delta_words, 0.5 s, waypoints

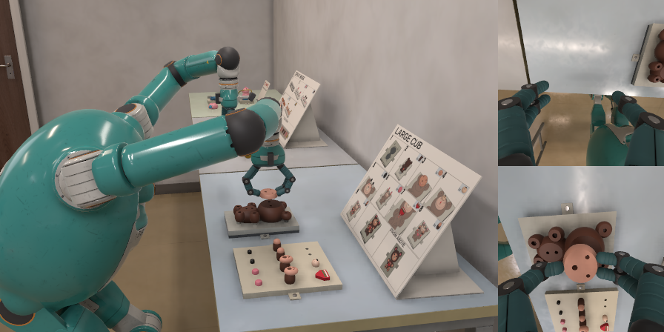R 44 507 1238, 0 100 1, 99 0 13, 41, tips 0 -31 130, 12 27 131, -12 28 130. L -66 402 1488, 0 100 0, 14 0 -99, 94, tips 0 56 146, 12 -55 147, -12 -55 147. Base. Camera 596, -1 32 95, 100 2 0

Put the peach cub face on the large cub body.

R right 4 down 20 away 4 cw 1 close 15t500510496i500490496m500493498 L right 0 open 1t500501500i500500500m500500500 B500500500
